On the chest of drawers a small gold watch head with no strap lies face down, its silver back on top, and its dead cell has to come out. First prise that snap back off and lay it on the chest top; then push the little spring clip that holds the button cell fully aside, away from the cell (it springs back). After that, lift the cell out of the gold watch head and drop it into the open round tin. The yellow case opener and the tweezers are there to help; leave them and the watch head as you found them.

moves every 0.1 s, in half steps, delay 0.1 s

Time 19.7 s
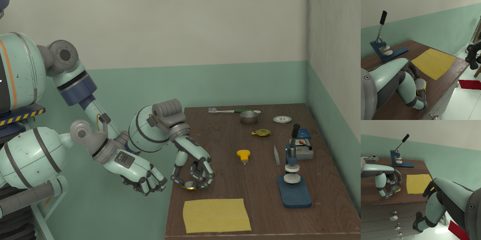C522 R473660545519591536588500453030t516516607i516578608m506544574r490540566e364640519 L499672564482591464411500545027t515481607i517424608m506454562r490457556e443676648

hold
L498498501500502500500
L499498502
hold
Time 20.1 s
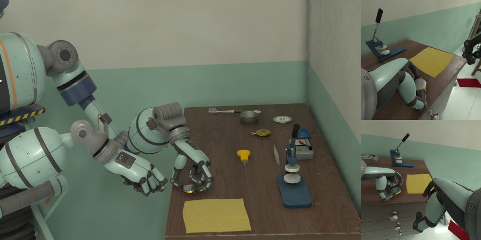C522 R473661545519591536588500453030t516516607i516578608m506544574r490540566e364640519 L498673564481591464411500546027t515481607i517424608m506454562r490457556e443676648

Lt501490497
hold
R497498505
R495496505
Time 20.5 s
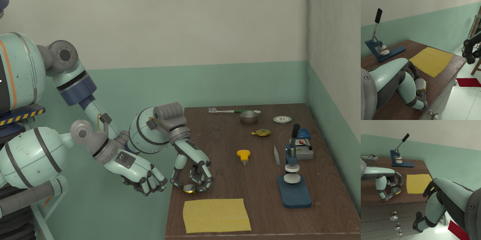C522 R473660545519591536588500453030t516516607i516578608m506544574r490540566e364640519 L498673564481591464412500547027t515481607i517424608m506454562r490457556e443676648

hold
hold
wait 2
L498502501
L498504501
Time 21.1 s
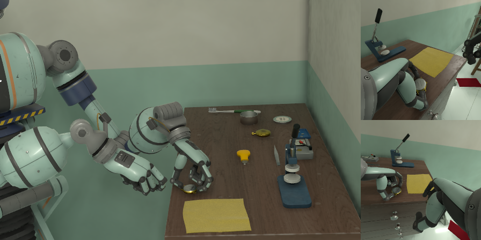C522 R473660546519591536588500453030t516516607i516578608m506544574r490540566e364640519 L499673564481591464412500547027t515481607i517424608m506454562r490457556e443676648

L499504502
L499504502
L499504502
L497506503
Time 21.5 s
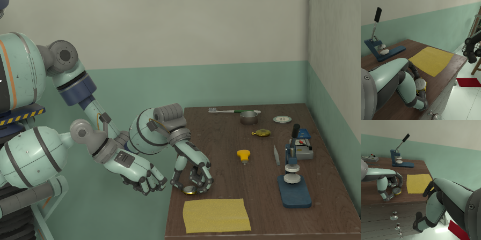C522 R473660545519591536588500453030t516516607i516578608m506544574r490540566e364640519 L499674564481591464412500547027t515481607i517424608m506454562r490457556e443677648

L497506503
L499498502
hold
L498498501
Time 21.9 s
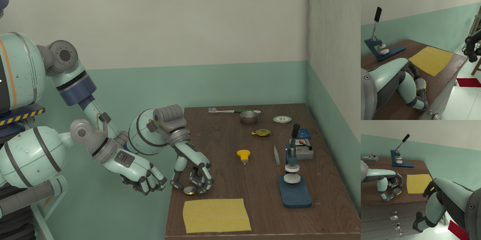C522 R473660546519591536588500453030t516516607i516578608m506544574r490540566e364640519 L499675564481591464412500547027t516481607i517424608m506454562r490457556e443677649

hold
hold
hold
Lt501493498i501507498
